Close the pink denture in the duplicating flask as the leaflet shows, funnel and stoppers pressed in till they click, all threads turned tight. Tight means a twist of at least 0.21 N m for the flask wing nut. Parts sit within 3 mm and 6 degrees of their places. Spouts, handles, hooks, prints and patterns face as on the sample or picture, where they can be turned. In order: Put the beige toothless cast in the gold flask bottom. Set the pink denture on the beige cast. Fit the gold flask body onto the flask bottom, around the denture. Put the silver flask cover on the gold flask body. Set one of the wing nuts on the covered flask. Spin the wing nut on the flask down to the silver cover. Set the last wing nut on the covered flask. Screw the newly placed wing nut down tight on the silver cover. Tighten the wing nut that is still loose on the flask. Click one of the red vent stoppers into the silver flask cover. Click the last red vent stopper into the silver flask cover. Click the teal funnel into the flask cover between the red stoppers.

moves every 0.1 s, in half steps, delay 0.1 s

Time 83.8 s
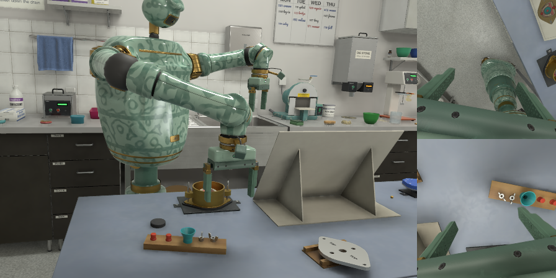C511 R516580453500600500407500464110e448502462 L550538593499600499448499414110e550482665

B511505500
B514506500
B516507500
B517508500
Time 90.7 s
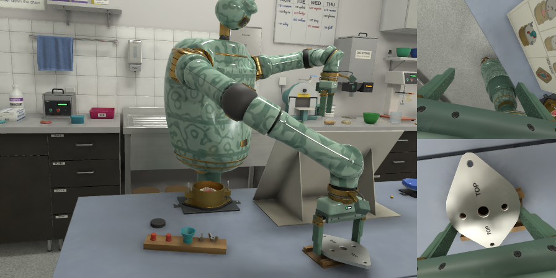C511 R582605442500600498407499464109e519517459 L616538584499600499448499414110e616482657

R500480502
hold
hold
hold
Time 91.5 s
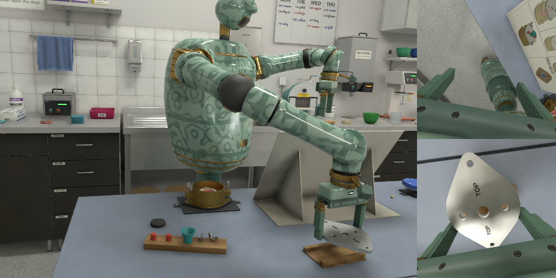C511 R582592442500600500407500464109e516509456 L616538584499600499448499414110e616482657

R500422500
R500436500
R498462500
hold
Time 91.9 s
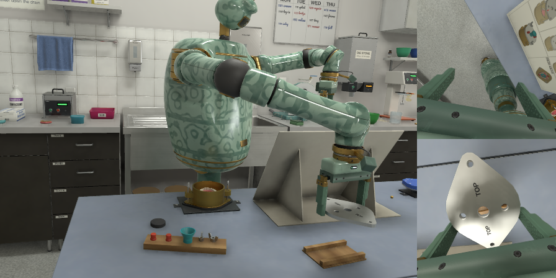C511 R582580442500600500407500464109e514503454 L616538584499600499448499414110e616482657

hold
R500498500
B500500499
B498501492
B494503480
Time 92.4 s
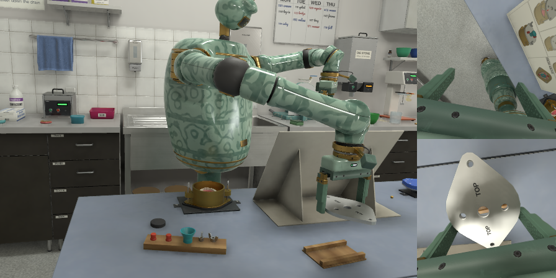C511 R581580442500600500406500465109e512502454 L616538584499600499448499415110e616482657

B490506464
B486509451
B483511439
B481512431
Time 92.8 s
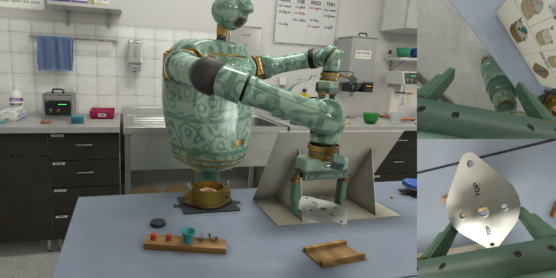C511 R559580438500600500402500478109e492502460 L613538574499600500437499423110e622482647

B481512426
B480513425
B480513427
B481512432
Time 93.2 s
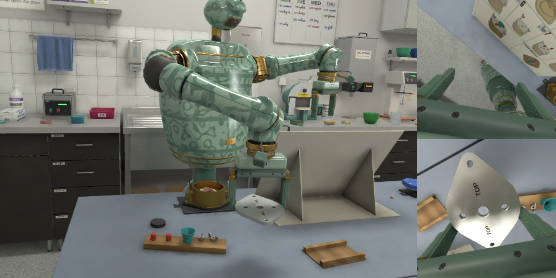C511 R526580438500600500400500497109e469502470 L605538562499600500423499436110e628482633

B484510440
B487508450
B490506463
R502498500 B494504478
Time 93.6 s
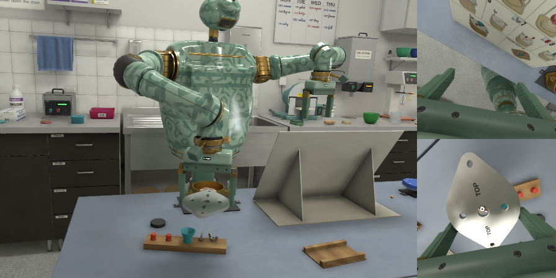C511 R497580444500600500401500515109e443502488 L596538552499600500413499451110e632482616

hold
hold
hold
hold
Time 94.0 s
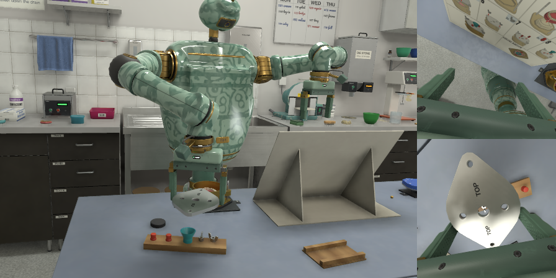C511 R495580445500600500401500516109e442502490 L596538551499600500412499452110e632482615

hold
hold
hold
hold
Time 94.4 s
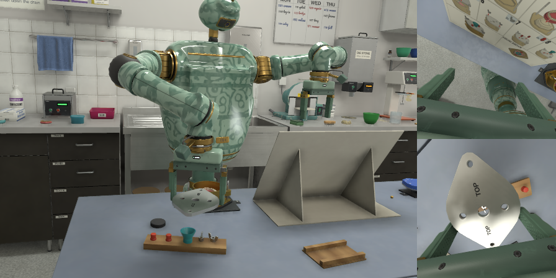C511 R495579445500600500401500516109e442502490 L596538551499600500412499452110e632482615

hold
hold
R502496534500514500500
R503496569500530500500
R505498595500542500500
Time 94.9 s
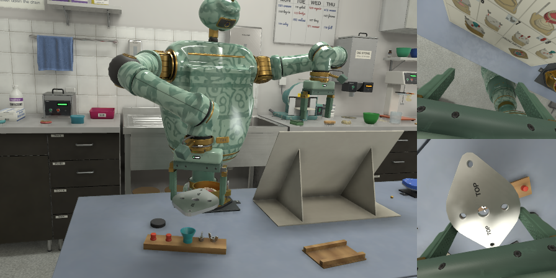C511 R496580449500600500403500523109e438502490 L596538551499600500412499452110e632482615

R508500609500550500500
R509500615502554500500
R510500617502554500500
R510500617502554502500
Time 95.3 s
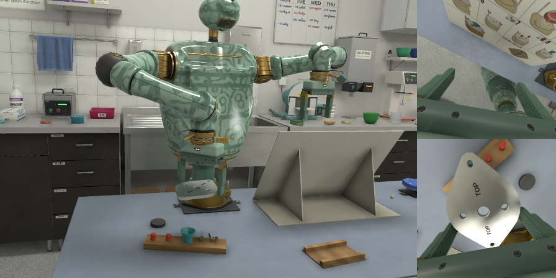C511 R497580471500600499417501556109e430502492 L596538551499600500412499452110e632482615

R510502617502554502500
R510502617500554500500
R509502615500554500500
R508506611500552500500
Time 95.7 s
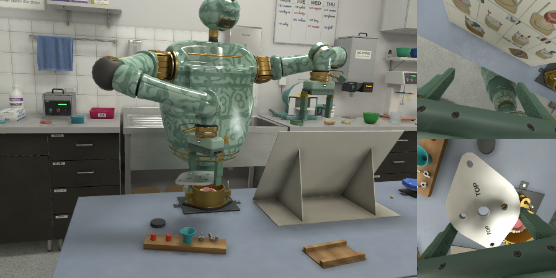C511 R500580496500600499445501584109e430506492 L596538551499600500412499452110e632482615

R507514603502548500500
R507524576502536500500
R504530546500522500500
R500522520500510502500
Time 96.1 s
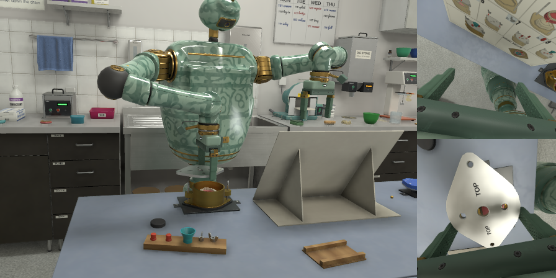C511 R502583513501600499471501596109e433511492 L596538551499600500412499452110e632482615

hold
hold
R500498500
R502498500
R513502501
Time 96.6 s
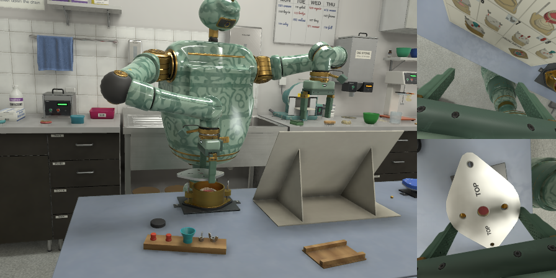C511 R502586516500600500475500597109e435514492 L596538551499600500412499452110e632482615

R525506503500502500500
R531508503
R530506504
R517508502
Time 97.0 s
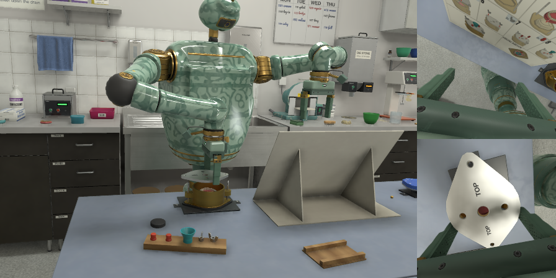C511 R507588516500600500476500597109e441516492 L596538551499600500412499452110e632482615

R504510501
R498510502
R500510500
R500510500
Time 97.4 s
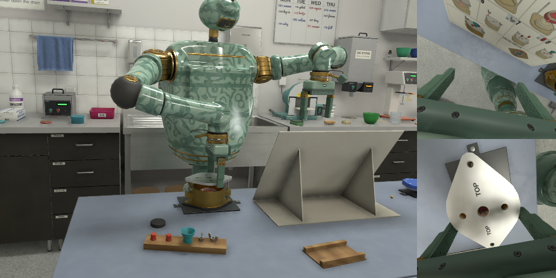C511 R508590516500600500476500597109e442517492 L596538551499600500412499452110e632482615

R500510500
R500512500
R500516500
R500516500
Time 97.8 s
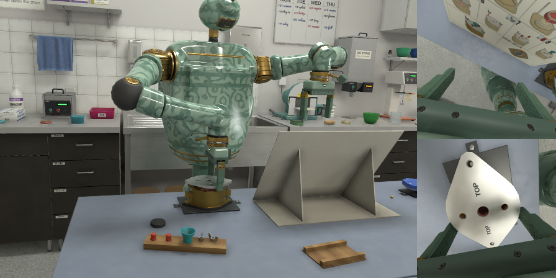C511 R508593516500600500476500597109e442518492 L596538551499600500412499452110e632482615

R500516500
hold
hold
hold
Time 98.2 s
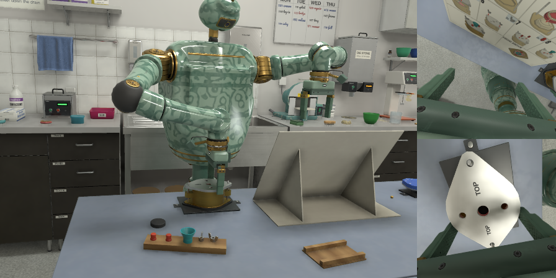C511 R509595516500600500476500597108e443520493 L596538551499600500412499452110e632482615

R498502500500500500510
R498500500
hold
R500498500
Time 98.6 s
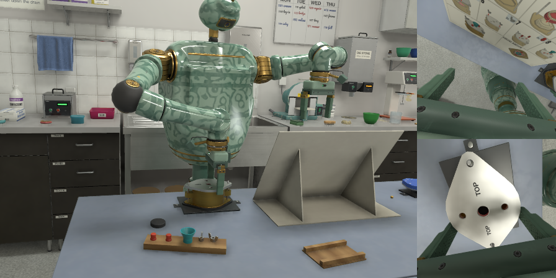C511 R508596516500600500476500597110e442520493 L596538551499600500412499452110e632482615

R507496503
R513496503
R511496504
hold
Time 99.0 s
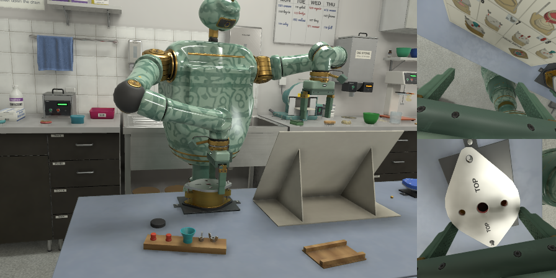C511 R510595517500600500476500597110e444520493 L596538551499600500412499452110e632482615

hold
hold
R498468500
R500438498
R499426486500504500500
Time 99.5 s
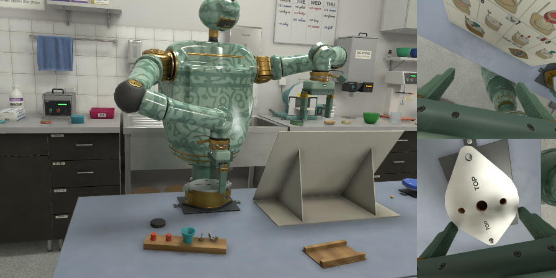C511 R510591516500600500476500597110e444516492 L596538551499600500412499452110e632482615

R497434468500510500460
R496450435500518500460
R494470407500524500460
R492486391500528500460
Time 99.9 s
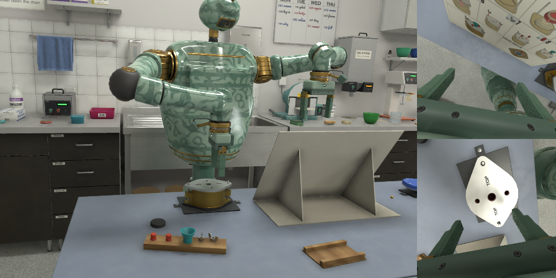C511 R510579509500600500483500599074e441510491 L596538551499600500412499452110e632482615

R491496387500528500460
R493500385500530500500
R493500385498530500500
R495500384498530498500
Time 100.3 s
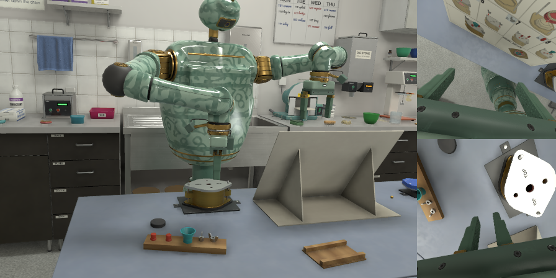C511 R508578483500600501507499600025e437508491 L596538551499600500412499452110e632482615

R495502386498528498500
R494512389498528500500
R493526395498526500500
R495544415498522498500
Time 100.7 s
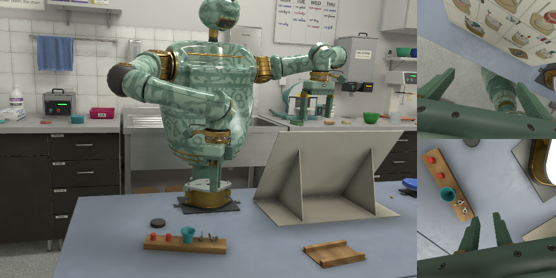C511 R506580459500600501528500596025e444509490 L596538551499600500412499452110e632482615

R497560441498514498500
R499566469498508500500
R501562487
R502538498
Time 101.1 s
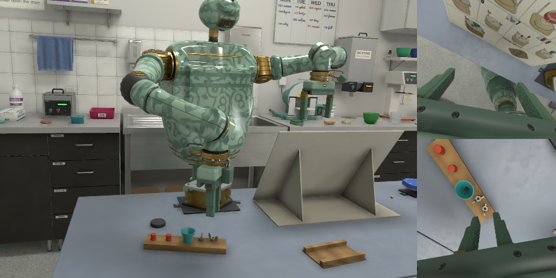C511 R505592448500600501537499593025e451516491 L596538551499600500412499452110e632482615

hold
hold
R500500502
R500504502
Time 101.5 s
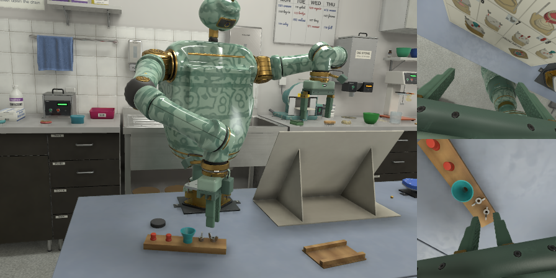C511 R505595448500600500537500593025e452517492 L596538551499600500412499452110e632482615

R502518500500502500500
R502534500500504500500
R500542500
R500540500
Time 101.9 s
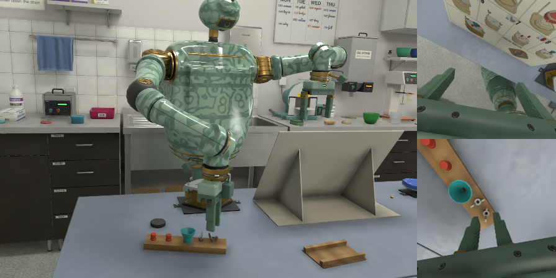C511 R506600448500600500538500592025e454521493 L596538551499600500412499452110e632482615

R500530500
R500520502
R500508500
R500502500
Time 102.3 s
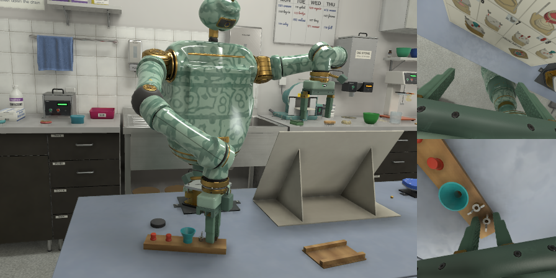C511 R506606448500600500538500592025e457523494 L596538551499600500412499452110e632482615

hold
R498500502500502500485
hold
R500498500
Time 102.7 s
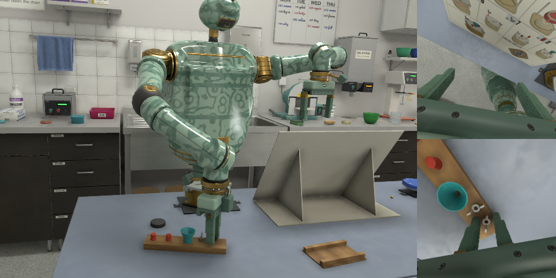C511 R506606448500600500539500592012e456523494 L596538551499600500412499452110e632482615

R500498500
hold
R498500500500500500497
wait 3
R500466502
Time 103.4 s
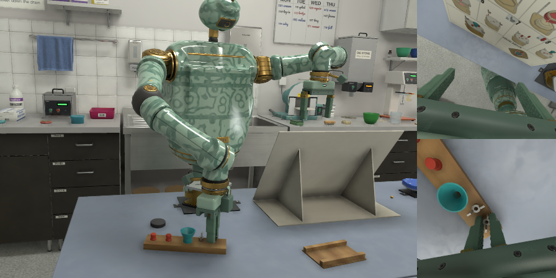C511 R505606448500600500539500592012e457523494 L596538551499600500412499452110e632482615

R500432502
R498412502500498500500
R497412505500496500500
R494414518500486500500
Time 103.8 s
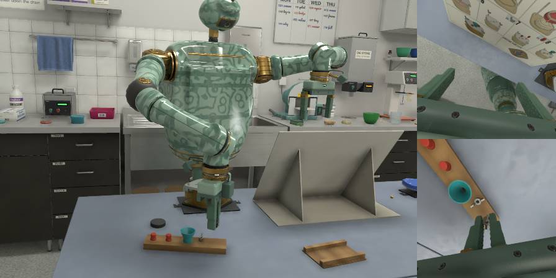C511 R506593448500600500538500592012e450515491 L596538551499600500412499452110e632482615

R489422535500470500500
R479442564500442500500
R471464589500418502500
R464484604500404502500
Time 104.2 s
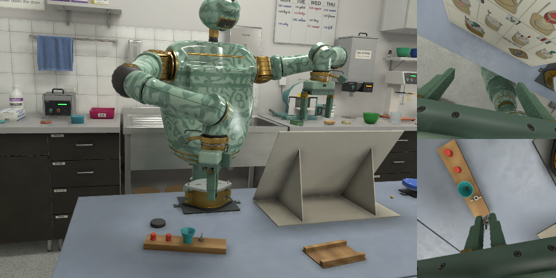C511 R503578457500600499509501600012e438506491 L596538551499600500412499452110e632482615

R463496611502398502500
R464504615502394502500
R466504614502394502500
R466504614502394502500
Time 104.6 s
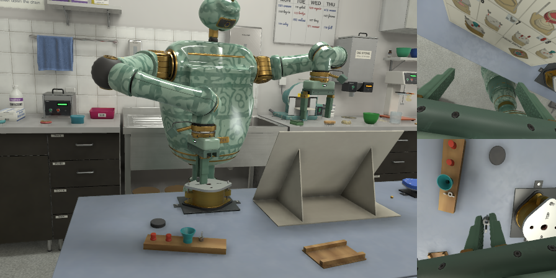C511 R497577477500600499447501585012e428503493 L596538551499600500412499452110e632482615

R465504610502396502500
R466514606502400502500
R470526595500410502500
R478540566500438500500
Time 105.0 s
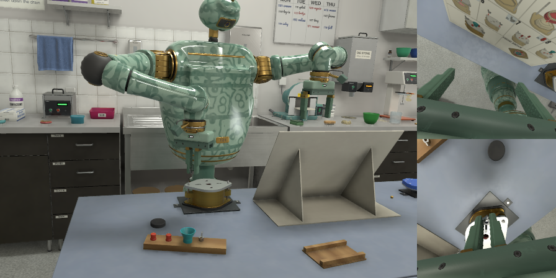C511 R489579502500600499402500519012e420502495 L596538551499600500412499452110e632482615

R487546536502468500500
R495532513502488500500
R499512504
hold
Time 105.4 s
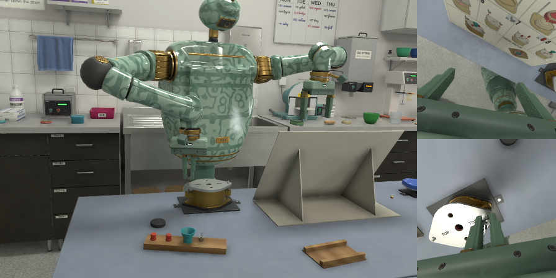C511 R487586509500600499400500497012e420505496 L596538551499600500412499452110e632482615

hold
R501502506
R502506508
R500510508
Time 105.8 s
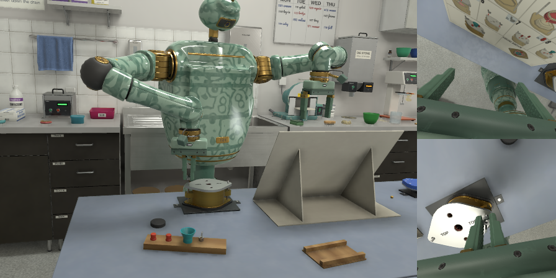C511 R487587510500600499400500497012e420505495 L596538551499600500412499452110e632482615

R499512504
R500516500
R500518500
hold
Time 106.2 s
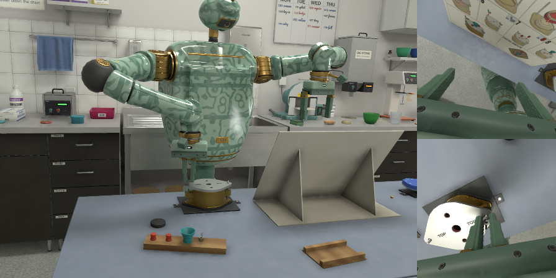C511 R487590510500600500400500497012e421507495 L596538551499600500412499452110e632482615

hold
R500504500500548500500
R500502500500598500500
R500502500500622500500
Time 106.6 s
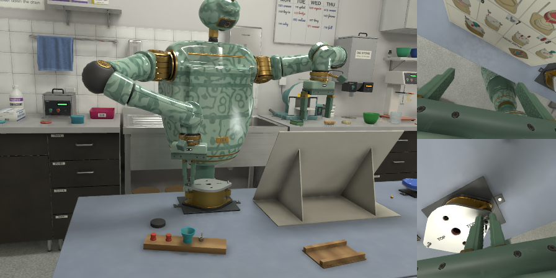C511 R487591511500600499402500519012e420509496 L596538551499600500412499452110e632482615

R500502500500624500500
R500502500500624498500
R502502500500626498500
R502502500500626498500
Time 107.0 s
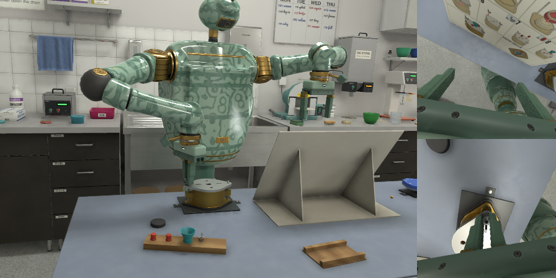C511 R486591511500600500453500588012e418515498 L596538551499600500412499452110e632482615

R502502500500624498523
R502502500500624498500
R500502500500616500500
R500500500500574500500
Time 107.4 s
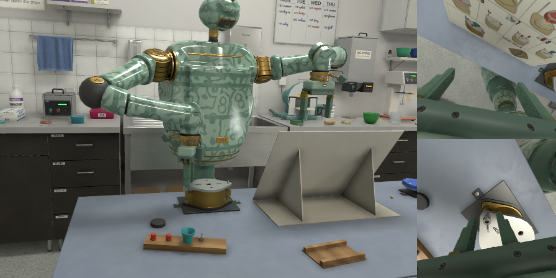C511 R487591511500600500530500596035e417519500 L596538551499600500412499452110e632482615

hold
hold
hold
R497488513
